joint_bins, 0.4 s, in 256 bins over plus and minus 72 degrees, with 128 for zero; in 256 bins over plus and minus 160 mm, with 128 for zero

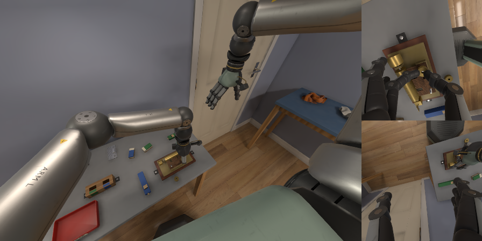R joints -28 136 31 102 -74 37 42, 502 -379 351, 0 0 -100, 0 100 0, 126, tips 0 -75 145, 23 74 147, 0 74 147, -23 74 147. L joints 86 -13 -104 76 -76 0 167, 433 -150 67, -1 0 -100, -98 22 0, 7, tips 0 13 143, 23 -79 145, 0 -12 145, -23 -78 145. Torso joints 782. Base. Camera 131 -30 690, 66 -23 -71, -34 -94 0

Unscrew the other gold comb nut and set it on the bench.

128 128 128 128 128 128 128 255 128 128 128 128 128 128 128 128 128 128 128 128 129 128 128 128 128 129 123 9 128 136 130 128 118 122 128 117 133 128 117 122 128 128 128 128
